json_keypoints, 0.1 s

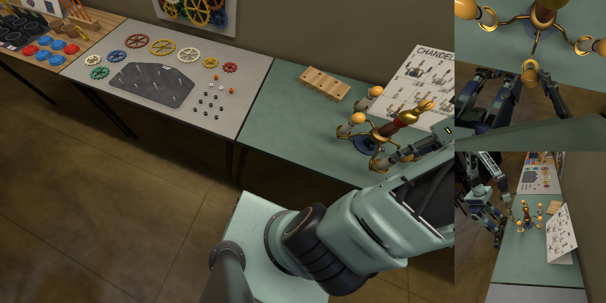R 426 -274 190, 0 0 -100, 49 -87 0, 42. Base. Camera -25 162 683, 40 18 -90, 42 -91 0
{"arm": {"points": [425.4, -274.6, 309.6, 410.1, -247.4, 189.6, 440.9, -301.6, 189.6]}, "base": [0.0, 0.0, 0.000]}

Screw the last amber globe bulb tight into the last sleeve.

{"arm": {"points": [427.4, -276.7, 307.9, 426.7, -247.8, 188.0, 428.4, -304.5, 187.7]}, "base": [0.2, -0.1, 0.000]}
